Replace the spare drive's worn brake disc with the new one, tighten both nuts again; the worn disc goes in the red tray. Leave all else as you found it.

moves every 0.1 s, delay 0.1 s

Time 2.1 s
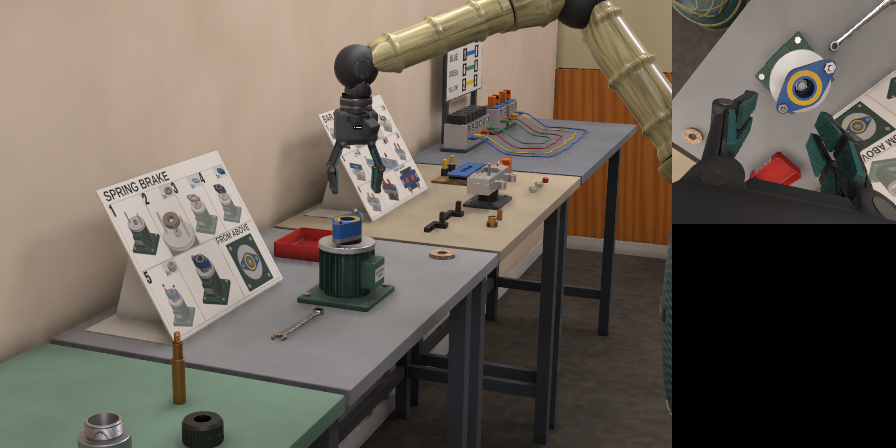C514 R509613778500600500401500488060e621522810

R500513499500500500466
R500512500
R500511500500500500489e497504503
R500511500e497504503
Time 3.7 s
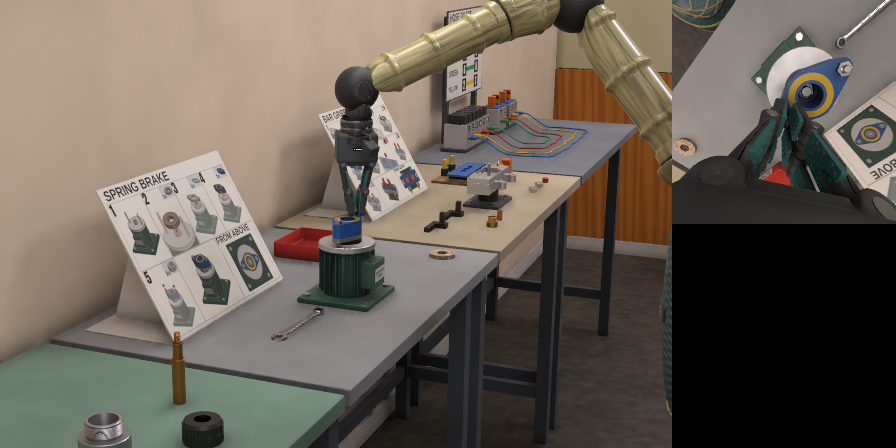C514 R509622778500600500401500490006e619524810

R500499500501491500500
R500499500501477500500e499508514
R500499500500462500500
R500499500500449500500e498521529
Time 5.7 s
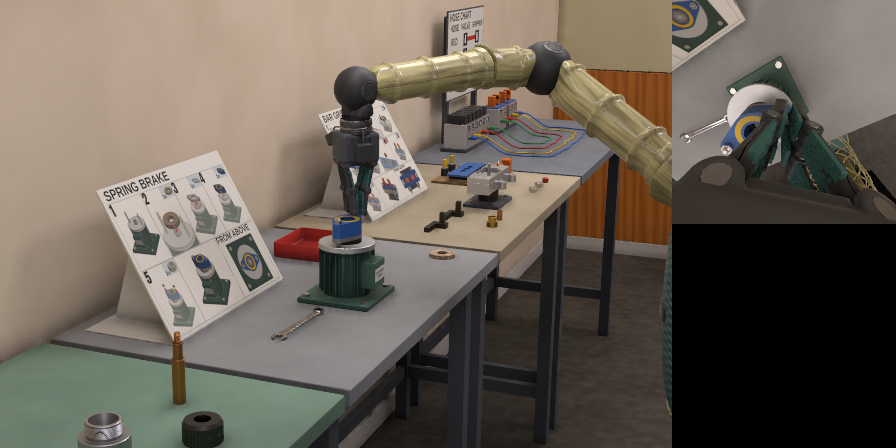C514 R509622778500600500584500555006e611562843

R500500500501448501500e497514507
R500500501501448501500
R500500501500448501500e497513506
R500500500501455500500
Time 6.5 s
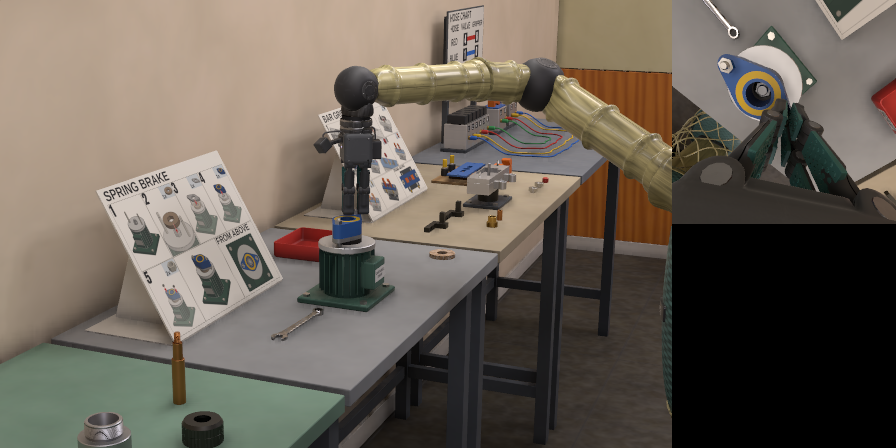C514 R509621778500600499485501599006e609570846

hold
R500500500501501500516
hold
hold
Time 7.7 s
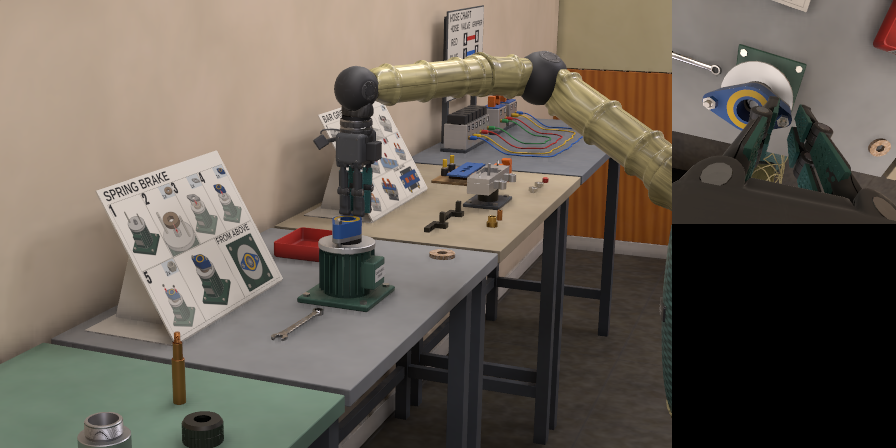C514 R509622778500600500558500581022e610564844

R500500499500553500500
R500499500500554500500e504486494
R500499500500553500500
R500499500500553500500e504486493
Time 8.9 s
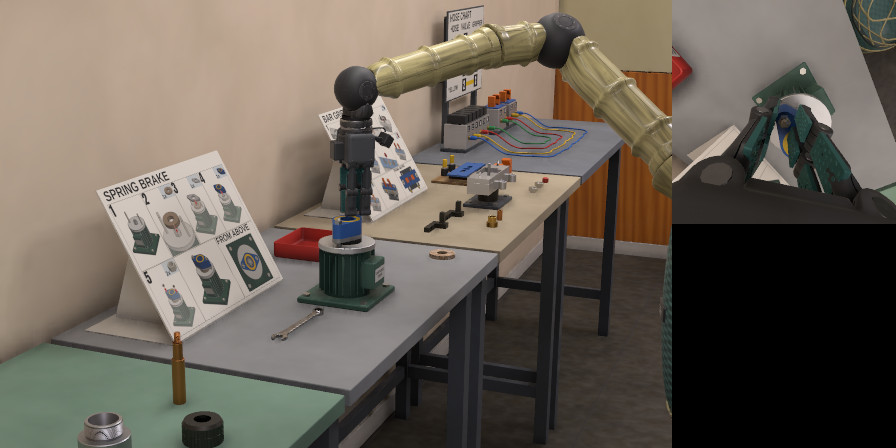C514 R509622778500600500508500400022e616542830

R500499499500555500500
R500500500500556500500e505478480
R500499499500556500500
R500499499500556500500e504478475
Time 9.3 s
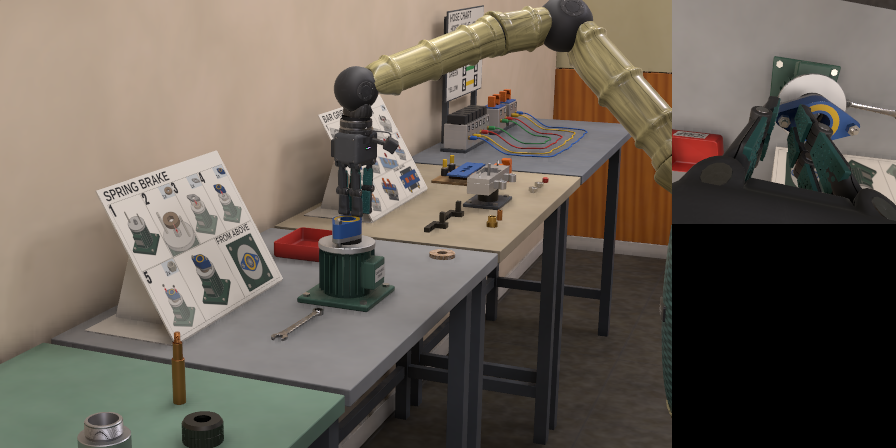C514 R509622778500600500423500436022e617533821

R500499499500557501500
R500499500499555500500e504478471
R500498500499551500500e502481472
R500499500500543500500
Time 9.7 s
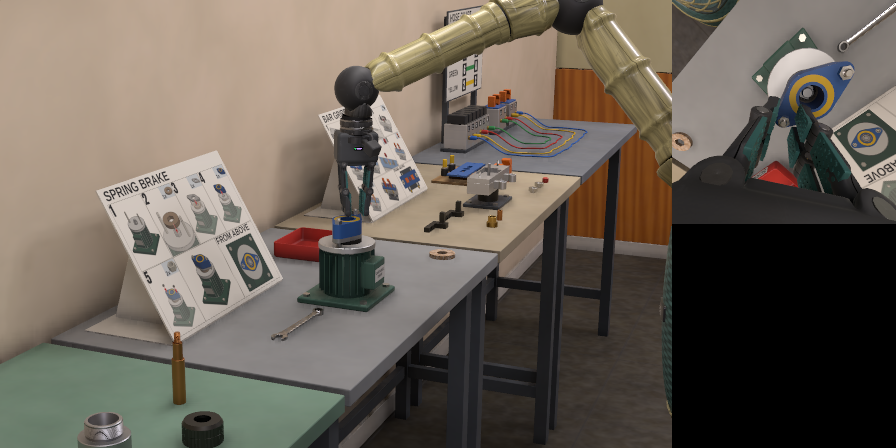C514 R509621778500600499400500503022e619523809

R500500499500533500500e501488479
R500499499500523500500
R500500500500514500500
R500500500500508500500
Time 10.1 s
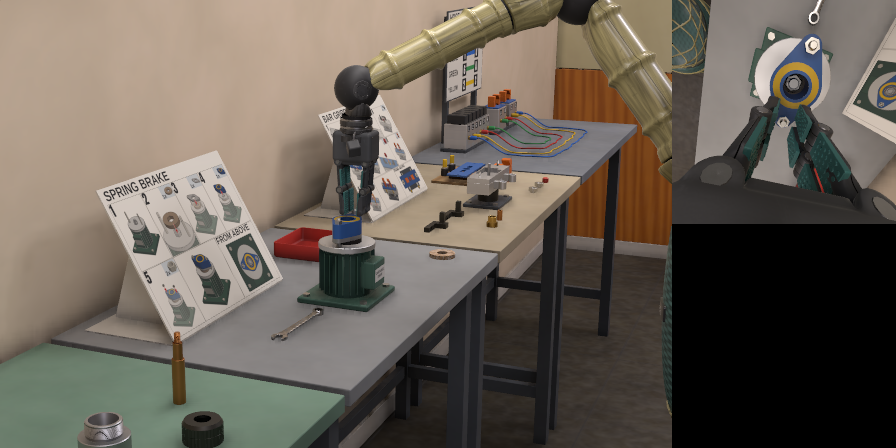C514 R509622778500600500409500541022e619519802

hold
hold
hold
R501500500
R501500500500499500478
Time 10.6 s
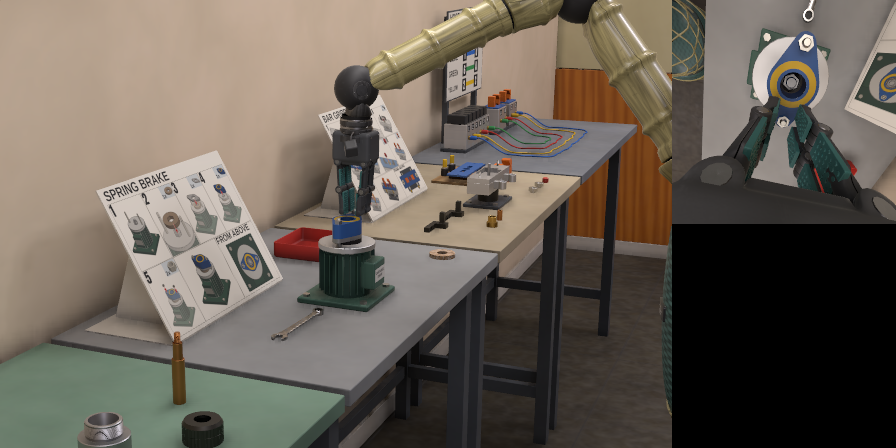C514 R509622778500600500409500543022e619519801

hold
hold
hold
R500500500501498500500
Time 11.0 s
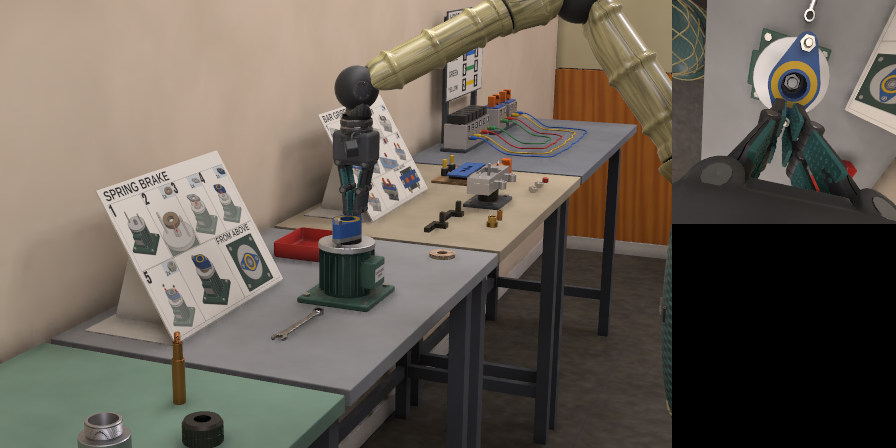C514 R509622778500600500409500542006e619519801

R500500500501486500500e500506511
R500500500500471500500
R500500500500456500500e499516529
R500500500500446500500
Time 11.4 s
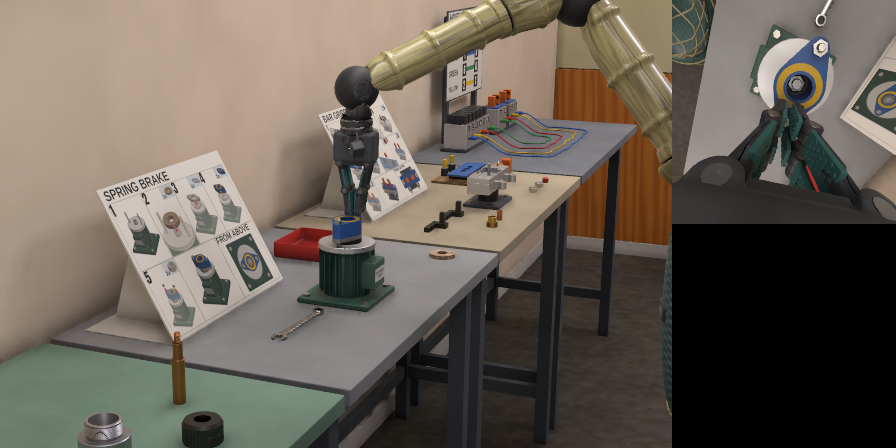C514 R509622778500600500401500512006e619523809

R500500500500443500500e498524535
R500500500500442500500
R500500500500443500500e497524529
R500500500500444500500
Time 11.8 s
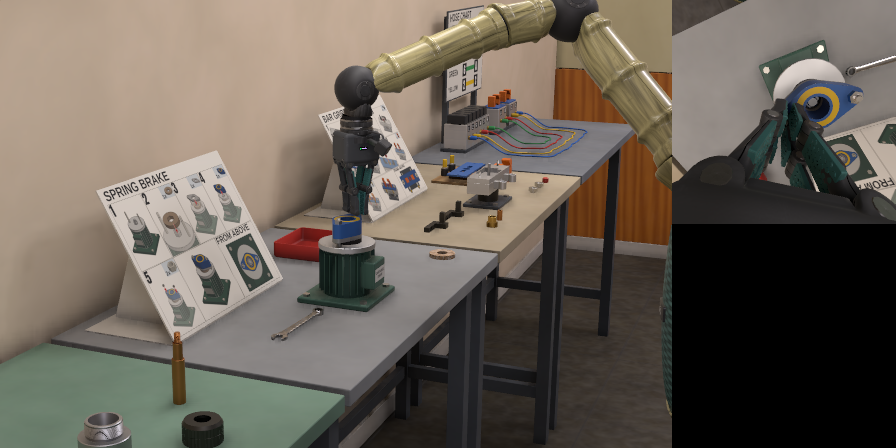C514 R509622778500600500427500432006e618533822

R500500500500445500500e496523524
R500501500501445500500
R500501500501445500500e496522519
R500501500500445500500
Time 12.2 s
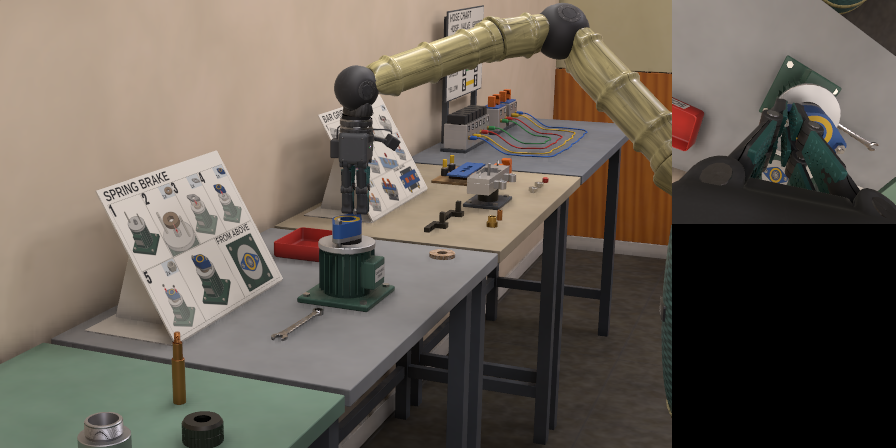C514 R509621778500600500502500400006e616543831

R500501500500445500500e496521516
R501501500500446501500
R501501500500447500500e496519513
R501501500501447500500
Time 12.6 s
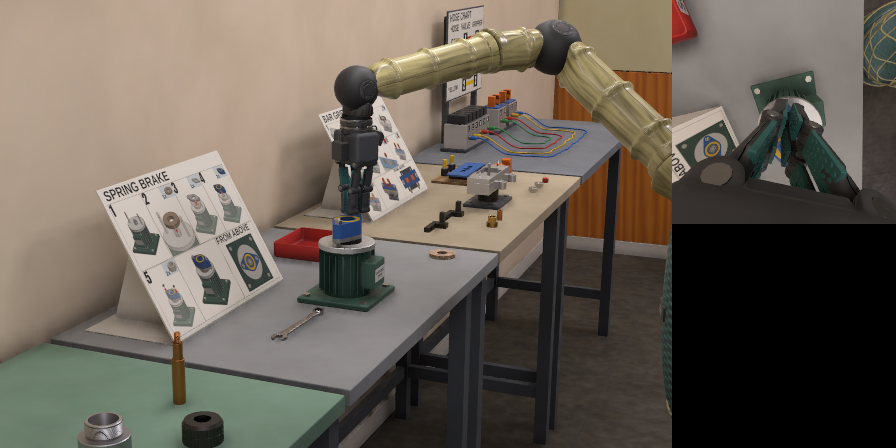C514 R509621778500600500581500441006e614551837

R500501500501447500500e496518510
R500501500501447500500
R500501500500448500500e496517509
R501501500500447500500
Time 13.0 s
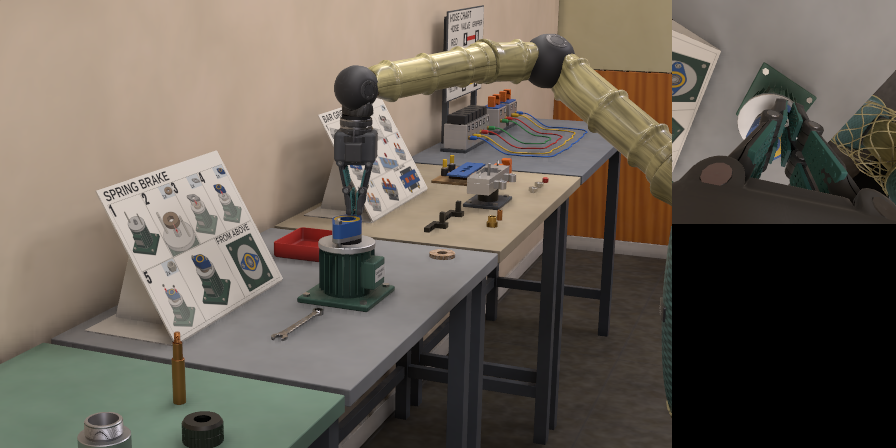C514 R509621778500600500600500508006e612559841

R501501500500447500500e496516508
R501502500500447501500
R500502500500447501500e496515506
R500502500501447500500
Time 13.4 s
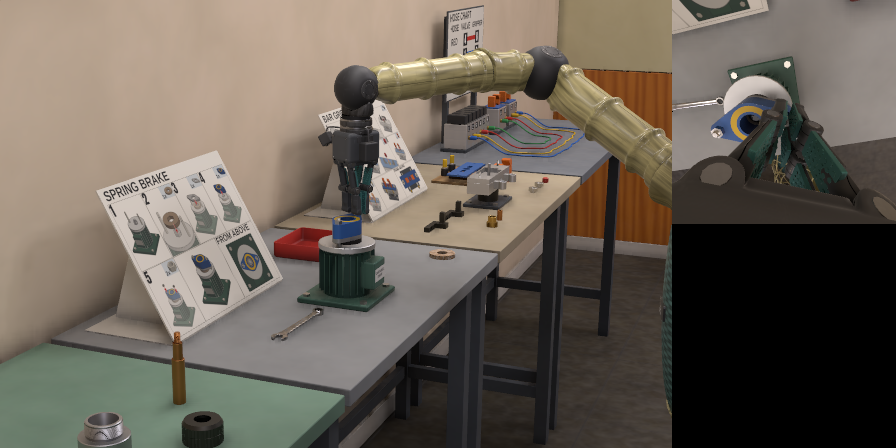C514 R509621778500600500564500577006e610565844

R500502500501447500500e496514505
R500502500501455500500
R501502500501468500500
R501502500500481500516
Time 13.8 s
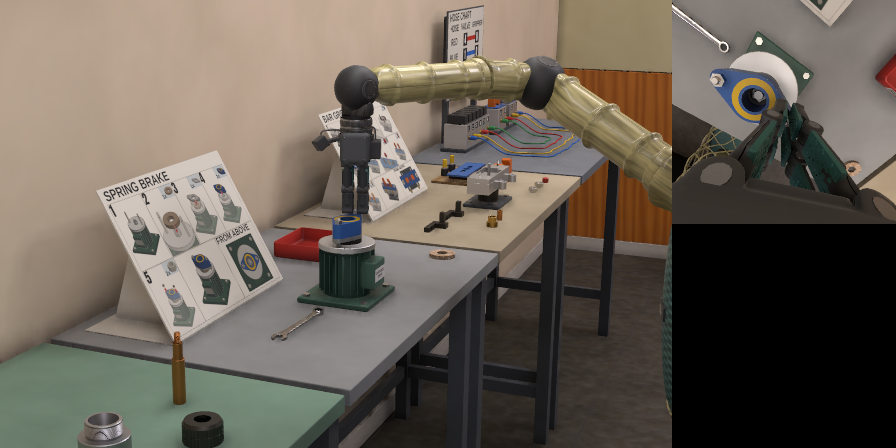C514 R509621778500600500498500600006e609569846

hold
R501502500501499500500
R500500499501500500500
R500499498500508500500e498501499
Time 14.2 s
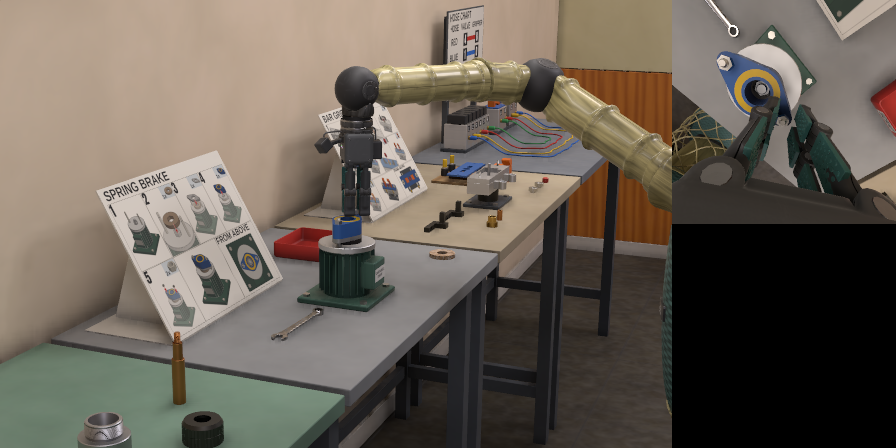C514 R509622778500600500486500599022e609569846

R500500499500522500500
R500501500500535500500
R500499499500545500500e503489496
R500499498500550500500
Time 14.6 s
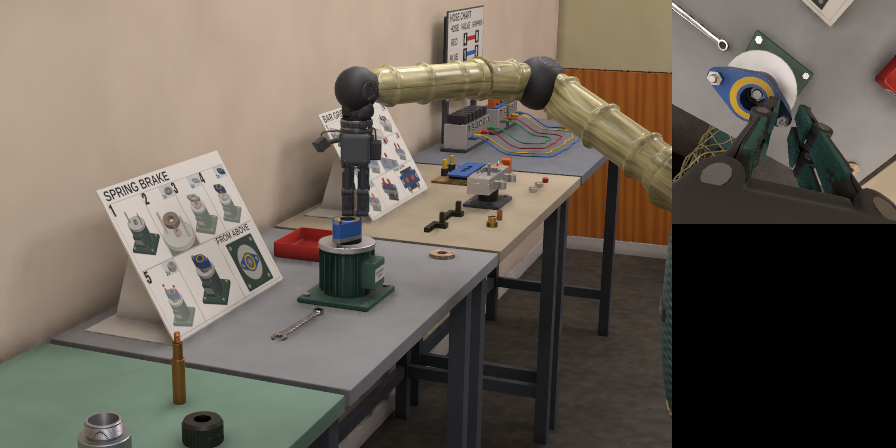C514 R509622778500600500525500597022e610567845

R500500499500552500500e503488495
R500499500500553500500
R500500500500553500500e503487494
R500499500500553500500
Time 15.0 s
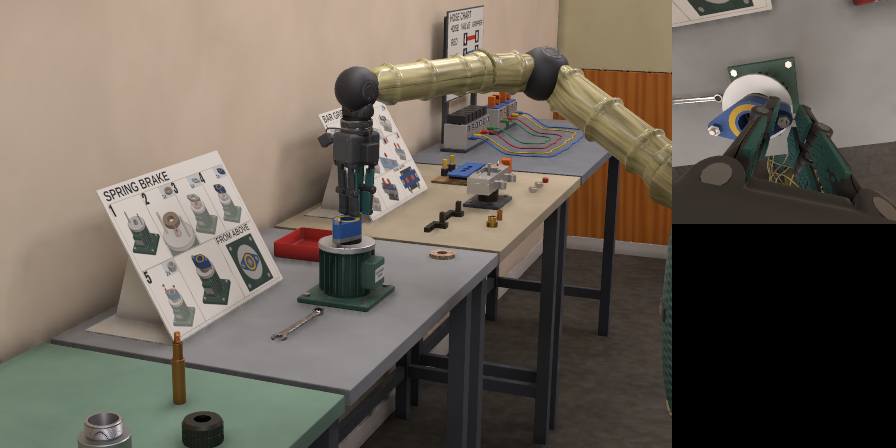C514 R509622778500600500591500541022e611561842

R500500499499553500500e504486493
R500499499500554500500
R500500499500553500500e504484492
R500499500500553500500
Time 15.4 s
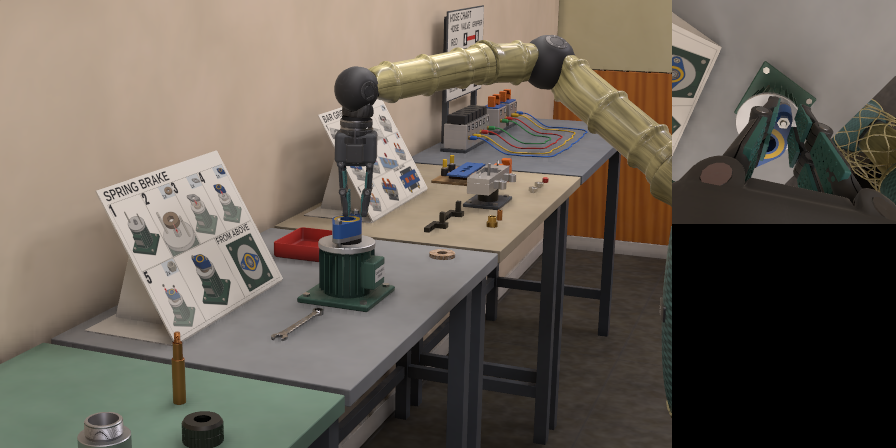C514 R509622778500600500596500472022e613554839

R500499500500553500500e505484490
R500499499500554500500
R500499499500553500500e505482488
R501499500500553500500
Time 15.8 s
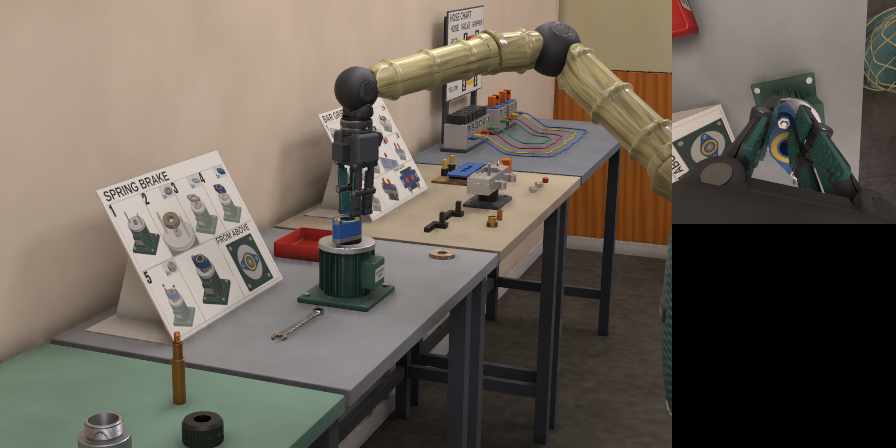C514 R509622778500600500537500407022e615546834

R500500500499553500500e504481486
R500499500499554500500
R500500499500555500500e504479481
R500499499500556500500
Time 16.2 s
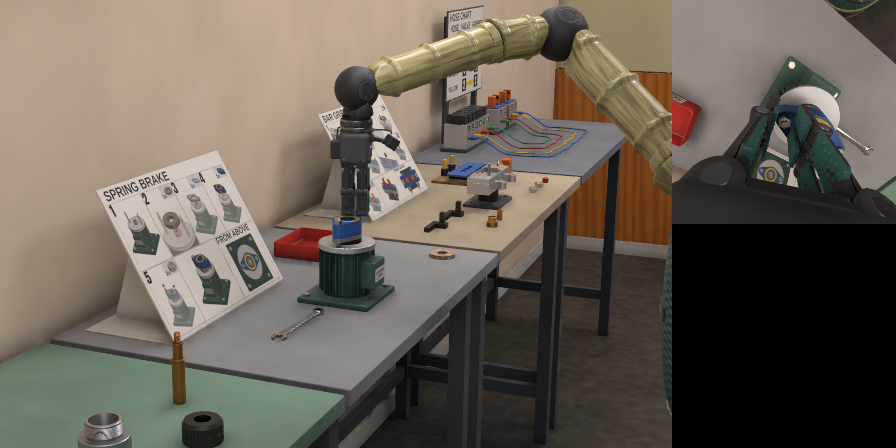C514 R509622778500600500456500410022e617537826

R500499499500556500500e504479477
R500499500500556500500
R500499500500557500500e503478472
R500499499500553500500
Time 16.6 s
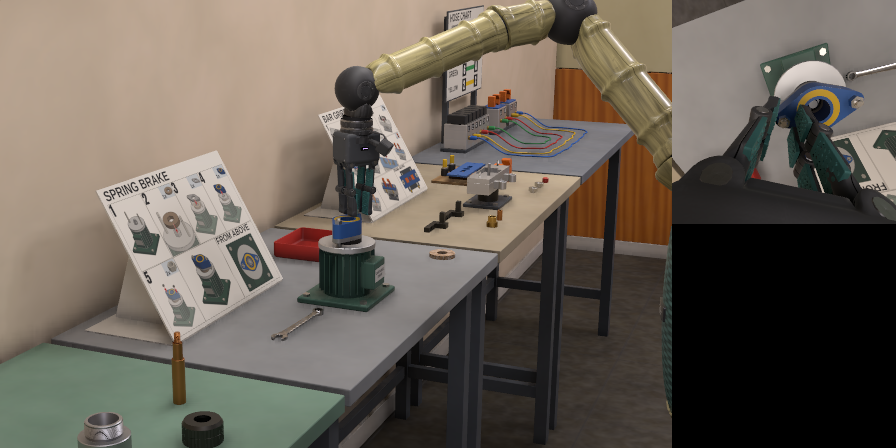C514 R509622778500600500403500475022e619527815

R500500499500547500500
R500499500500537500500e502486478
R500499500500528500500
R501499500500519500500
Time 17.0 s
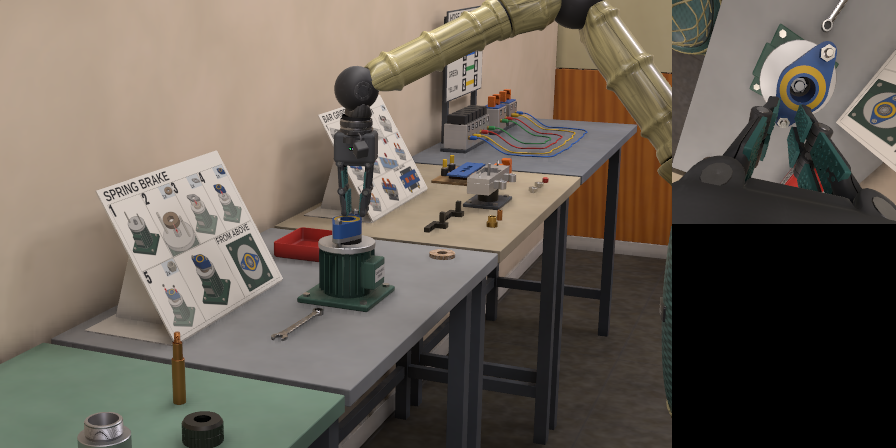C514 R509622778500600500405500532022e619521805

R500500500500511500500
R500500499500505500500
hold
hold
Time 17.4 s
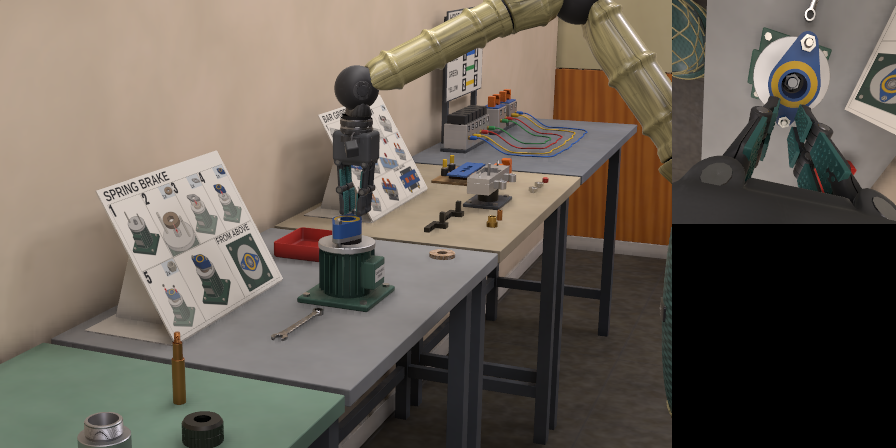C514 R509622778500600500409500542022e619520802

hold
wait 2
R500500500500500500478
hold
hold
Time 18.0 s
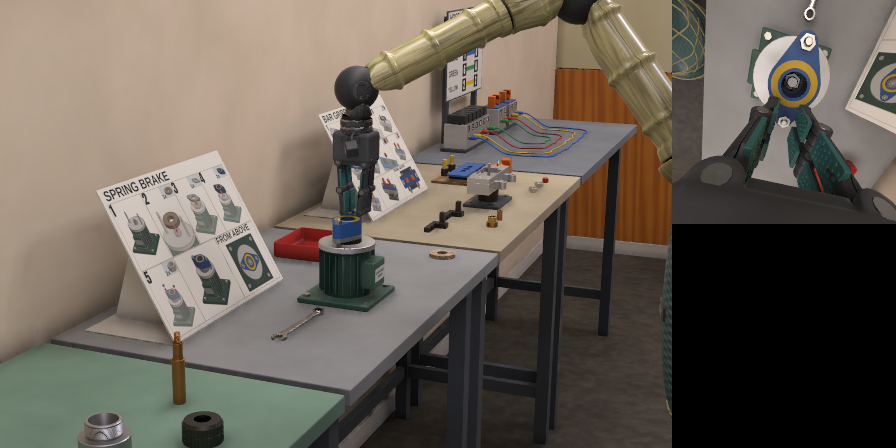C514 R509622778500600500409500542012e619520802

hold
hold
hold
R500499500500495500500
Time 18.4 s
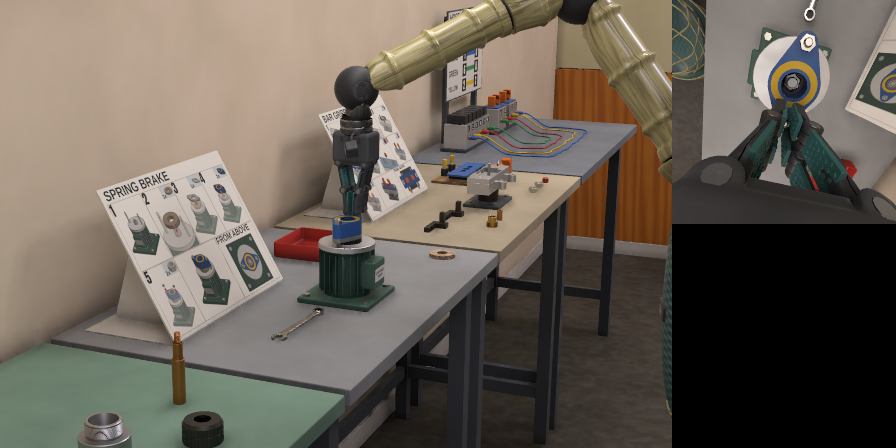C514 R509622778500600500409500542006e619520802

R500499500500481500500e501508515
R500499500500466500500
R500499500500453500500e499518531
R500499500500445501500
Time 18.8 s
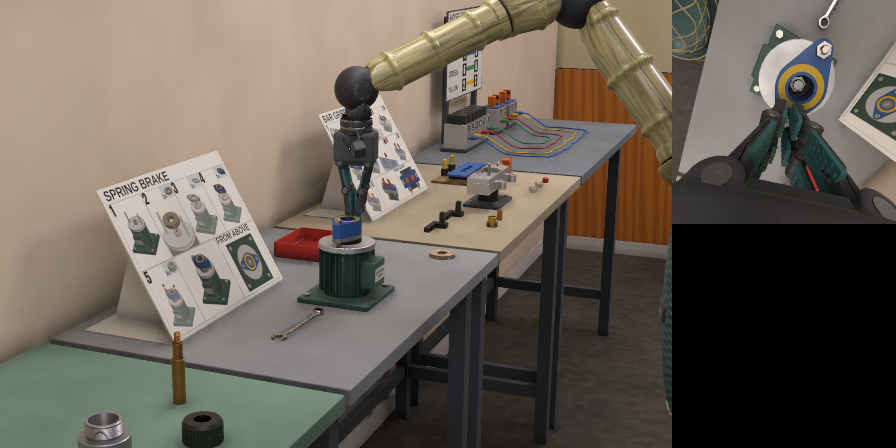C514 R509622778500600500400500496006e619525811

R500500500500442500500e498524534
R500500500500442500500
R500500500500443500500e497524528
R500500500500444500500
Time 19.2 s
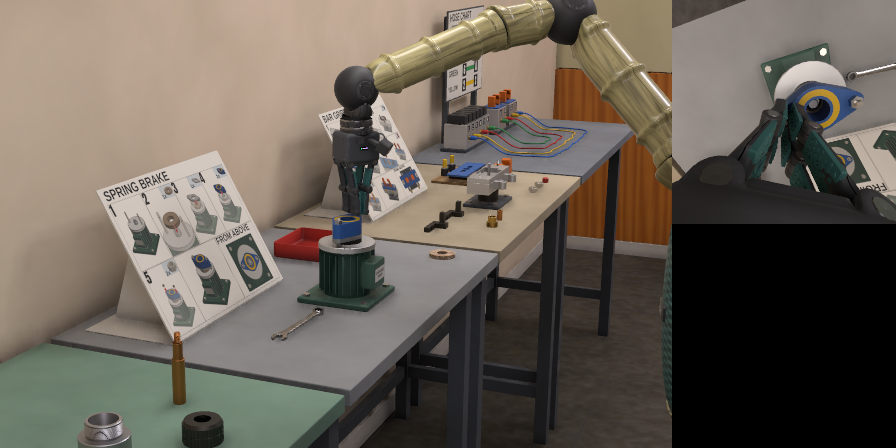C514 R509622778500600500431500428006e617535824

R500500500500445500500e497523522
R500500500500445500500
R500500500500445500500e496522518
R500500500501445501500
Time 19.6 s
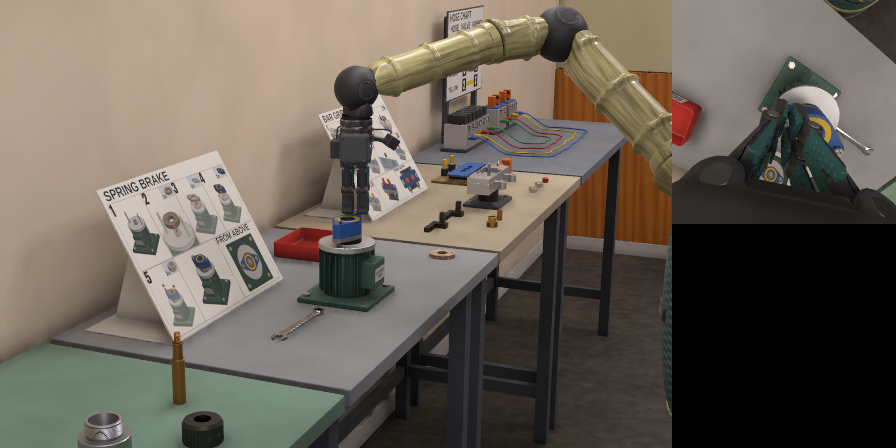C514 R509621778500600500518500402006e615544832

R500500500501446501500e496520515
R500500500501446500500
R500500500500447500500e496518512
R500500500500447500500
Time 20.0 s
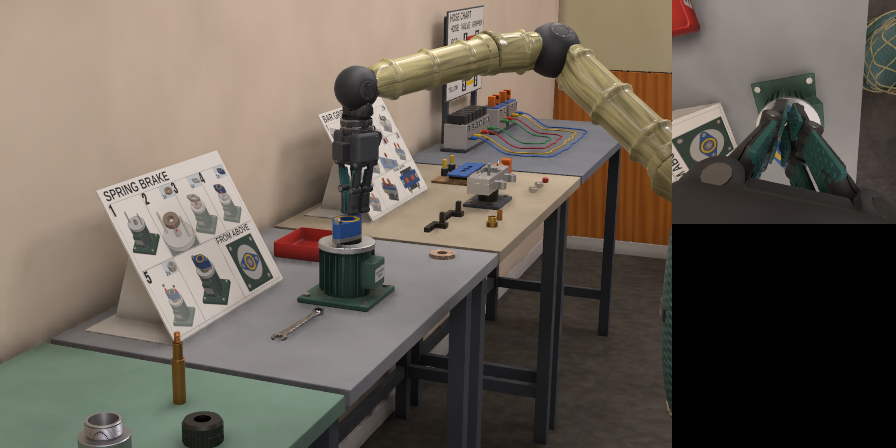C514 R509621778500600500578500438006e614553838

R500500500500447500500e496517510
R500500500501447500500
R500500500501447500500e496516508
R500500500501447500500
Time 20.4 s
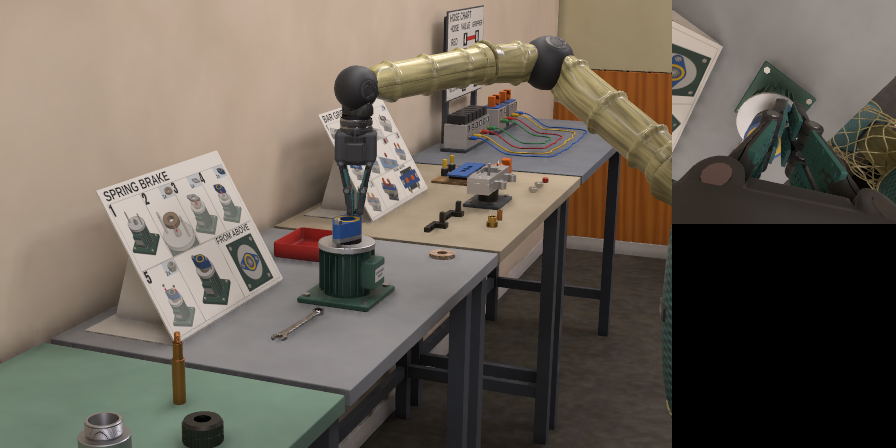C514 R509621778500600500597500523006e612560842

R500500500501447500500e496515507
R500500500501447501500
R500500500500447501500e497514506
R500500500501447500500
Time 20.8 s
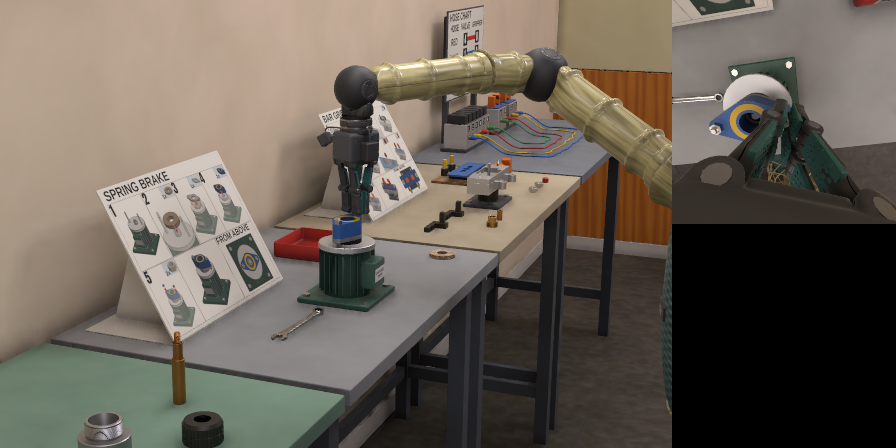C514 R509621778500600500559500581006e610566845

R500500500501448500500e497512504
R500500500500458501500
R500500500500472500516
R500500500501485500500
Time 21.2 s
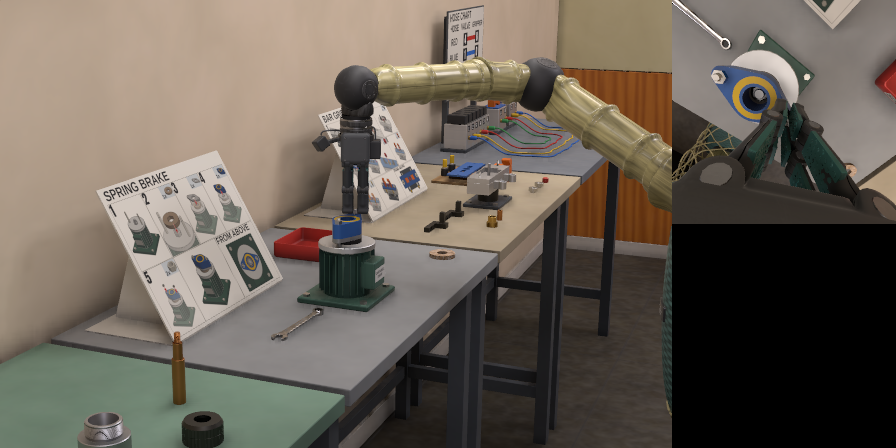C514 R509621778500600499495501600006e609570846

hold
hold
R501500499500501500500
R501500499500512500500e501500501
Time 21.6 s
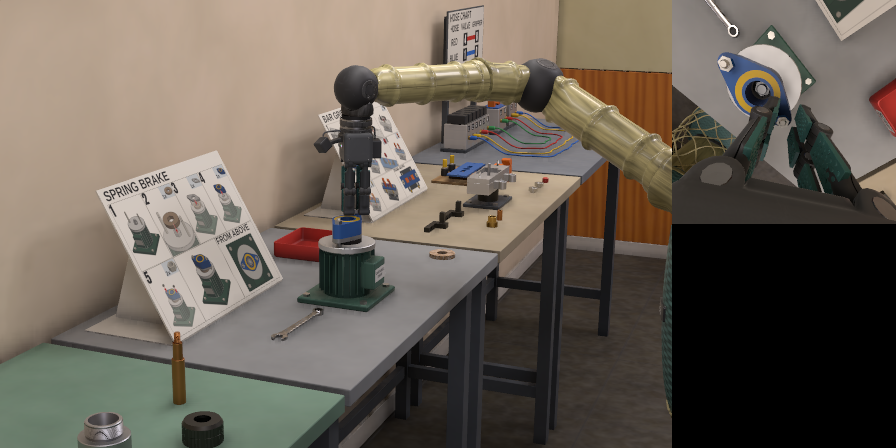C514 R509621778500600500486500599022e609570846

R500500499500527500500
R500500499500539500500
R500499499500547500500e504490497
R500499499500550501500
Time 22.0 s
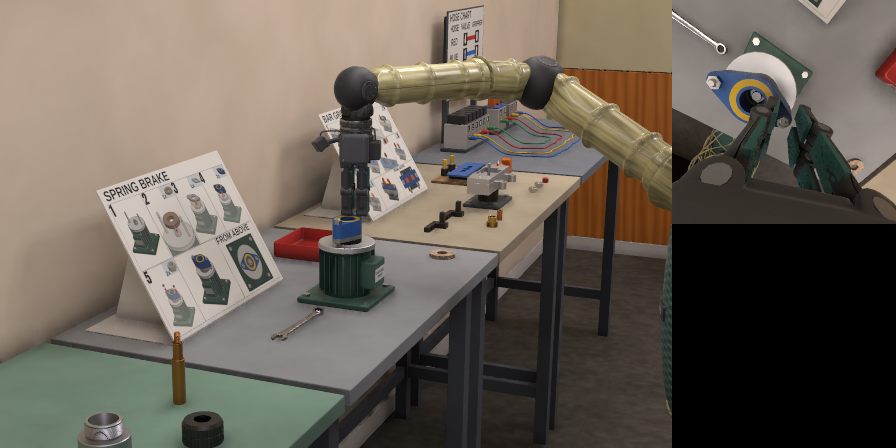C514 R509621778500600500531500595022e610566845

R500500500500552500500e504488496
R500499499499553500500
R500499499499553500500e504487494
R501499500500553500500
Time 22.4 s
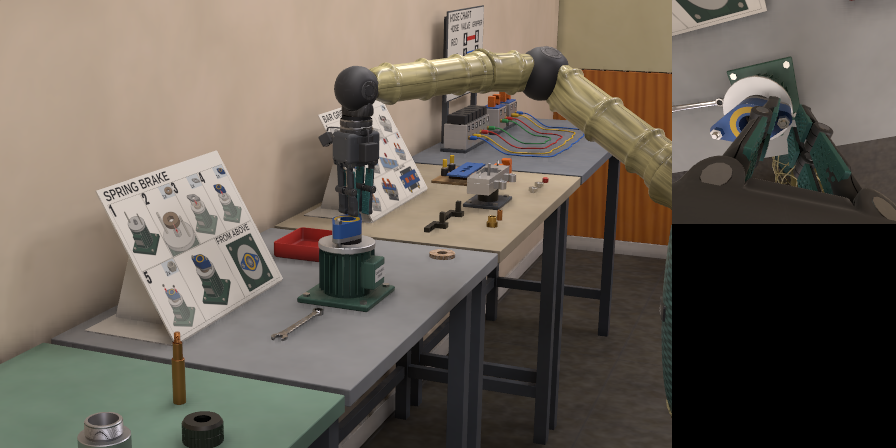C514 R509621778500600500589500545022e611561842

R500499500500553500500e504485493
R500498499500553500500
R500500499500553500500e504485492
R500500500500553500500
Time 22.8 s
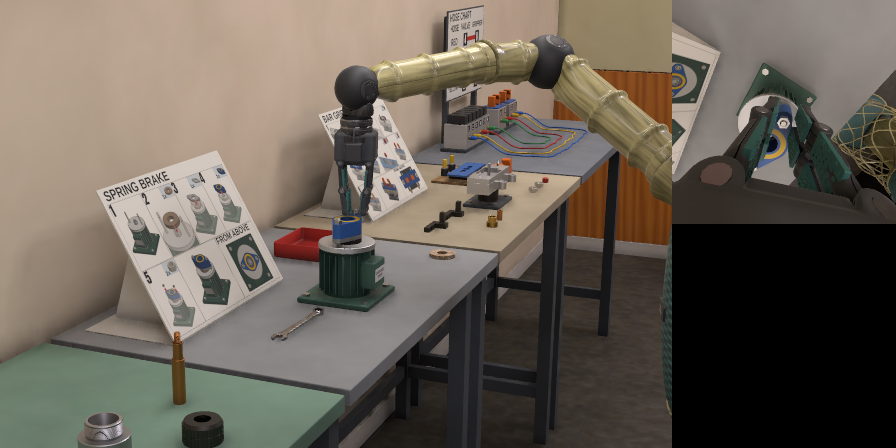C514 R509621778500600500594500466022e613554839

R500499500500553500500e504484490
R500498499499553500500
R500499499499553500500e505482488
R501500500500553500500
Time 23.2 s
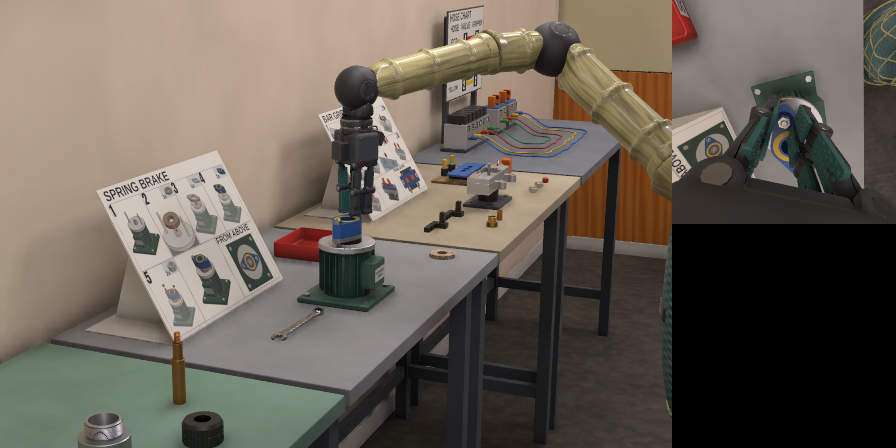C514 R509621778500600500531500405022e615546834

R500500500500553500500e504480484
R500499499500554500500
R500499499500556500500e504480481
R500499499500555500500
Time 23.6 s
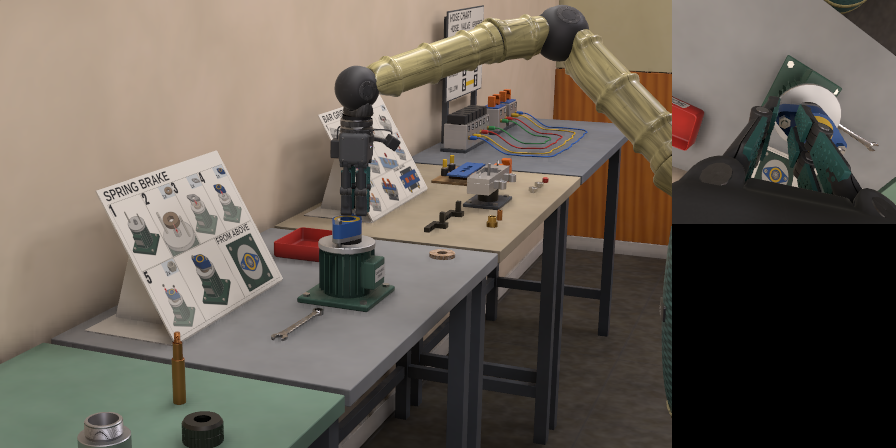C514 R509621778500600500461500408022e617537826

R500499500499555500500e504479478
R500499500499557500500
R501499500500557500500e503477472
R500499499500552500500
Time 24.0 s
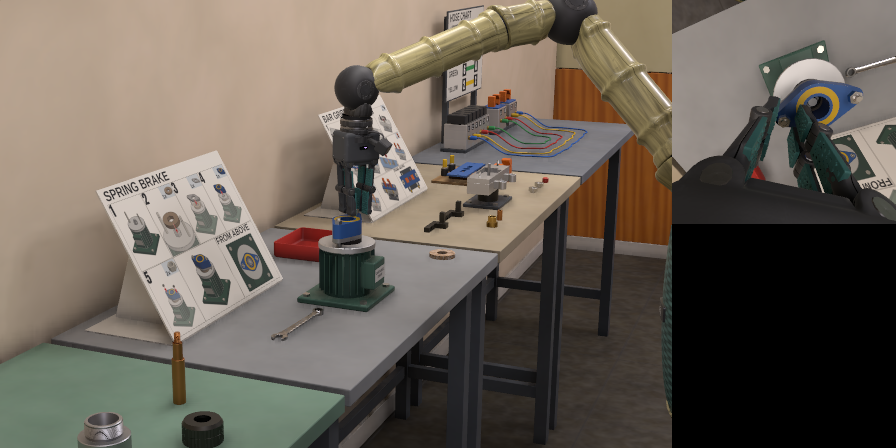C514 R509622778500600500405500469022e619527815

R500499500500544500500e502483475
R500499500500534500500
R500500500500525500500
R500500500500516500500
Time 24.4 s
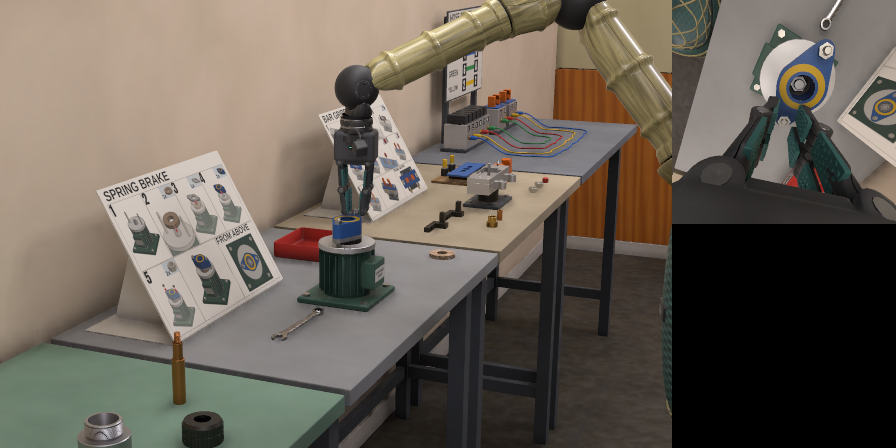C514 R509621778500600500404500529022e619521805

R500499499500509500500e501498496
R501500500500504500500
R500500500
R500500499500500500500
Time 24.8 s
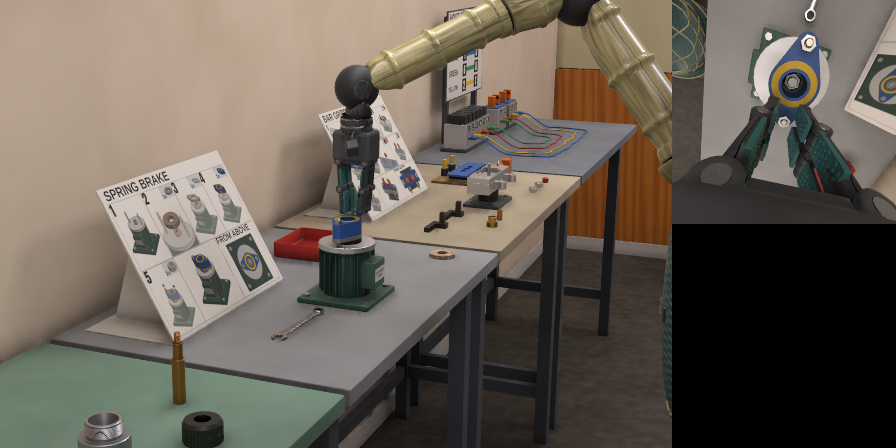C514 R509621778500600500409500541022e619521804

hold
R500500500500500500478
hold
hold
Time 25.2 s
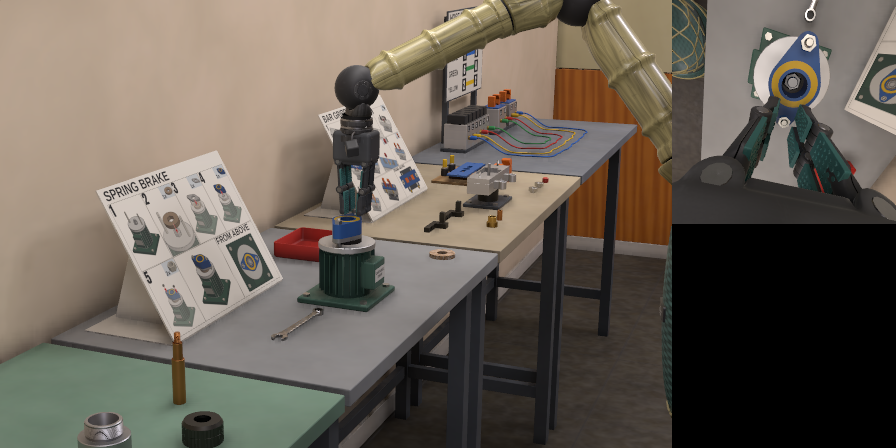C514 R509621778500600500409500541016e619521804

hold
hold
R500499500
R500499500500497500500
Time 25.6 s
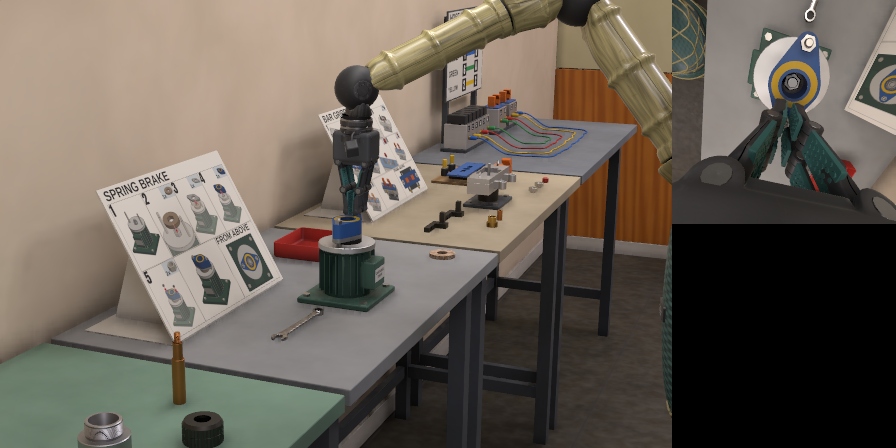C514 R509621778500600500409500541006e619521804

R500499500500484500500
R500499500500469500500e500511521
R500499500500455500500
R500499500501446500500e498521532
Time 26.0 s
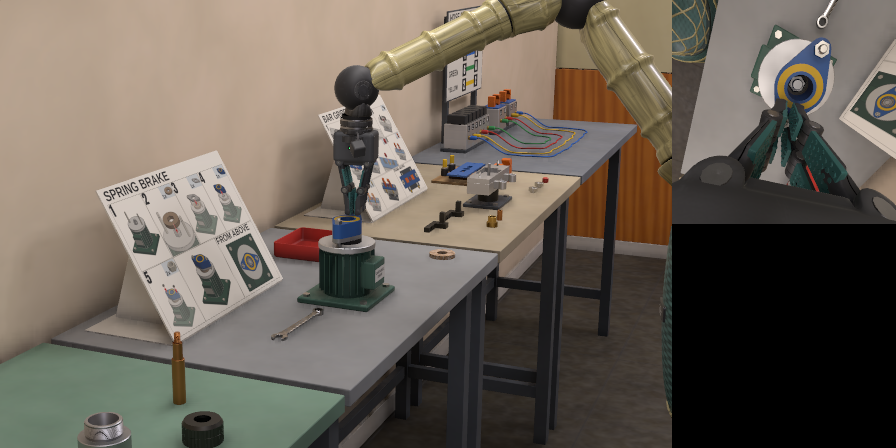C514 R509621778500600500400500509006e619525811

R500499500501443500500
R500499500500443500500e497524530
R500499500500443500500
R500500500500444500500e497523524
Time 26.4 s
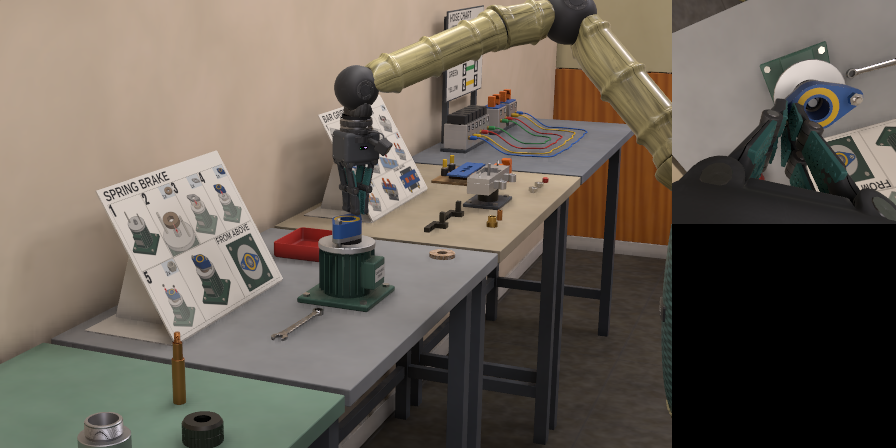C514 R509621778500600500428500430006e617535824

R500500500500445501500
R500500500500445500500e496522520
R500500500501445500500
R500500500500444501500e496521517
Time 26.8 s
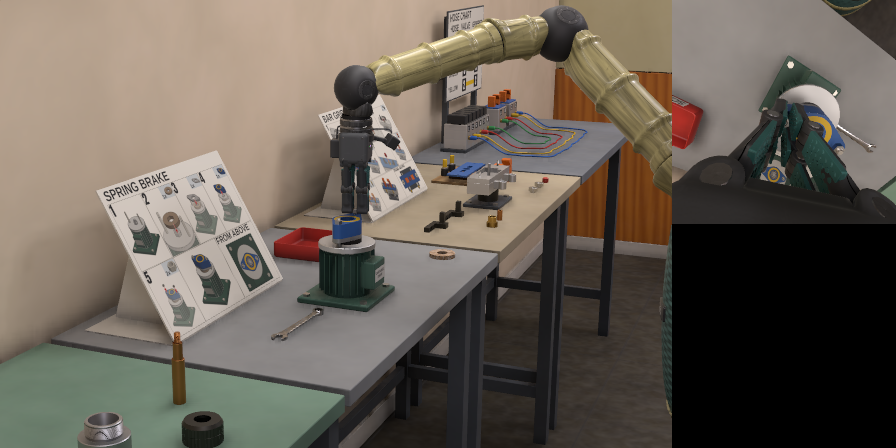C514 R509621778500600500504500400006e615544832

R500500500500446501500e496521515
R500500500501447500500e496520513
R500500500501447500500
R500500500501447501500e497516510
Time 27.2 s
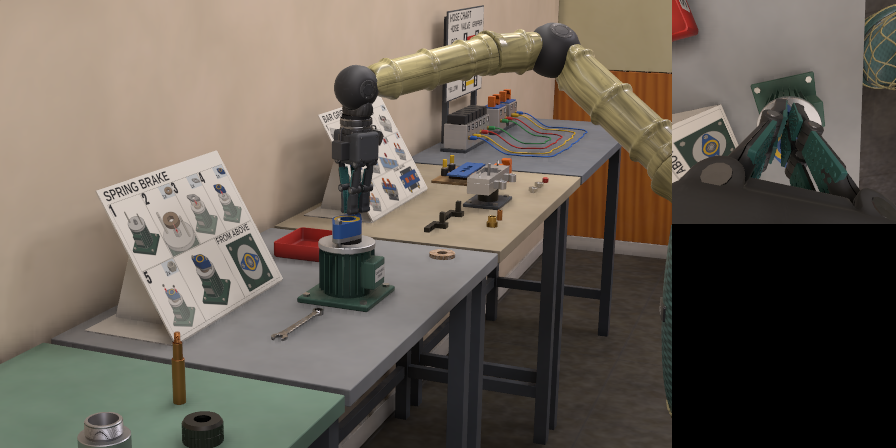C514 R509621778500600500576500435006e613553838

R500500499500448501500
R500500500500448500500e496516508
R500500499501447500500
R500500499500447500500e496516508
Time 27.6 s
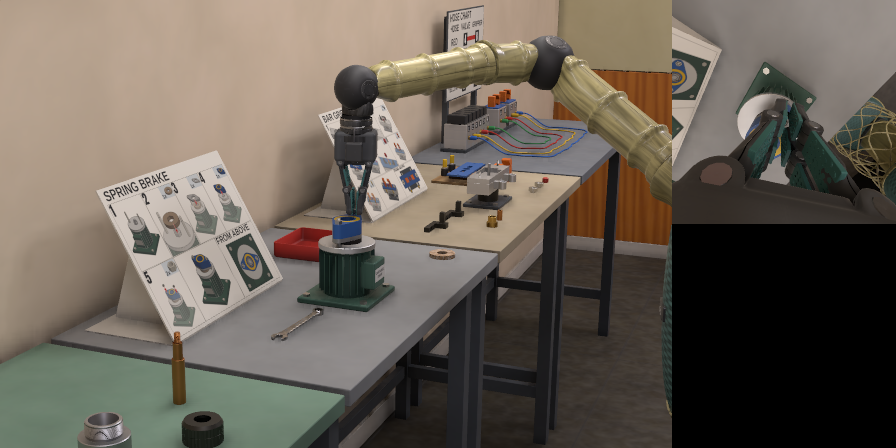C514 R509621778500600500600500509006e612559842

R500500499500447500500
R501500499501447500500e496514506
R501500499501447500500
R500500499500448500500e496514505
